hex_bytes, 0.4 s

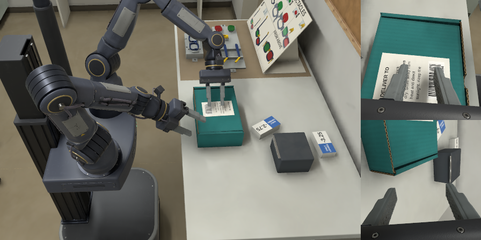R 44 887 806, 82 57 5, 57 -82 3, 70. L 126 924 953, 4 71 -71, -100 0 -5, 36. Base. Camera 1025, 0 73 68, 100 1 0

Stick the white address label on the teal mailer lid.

8008008008008008005E379388F86A800800800AC3800800800
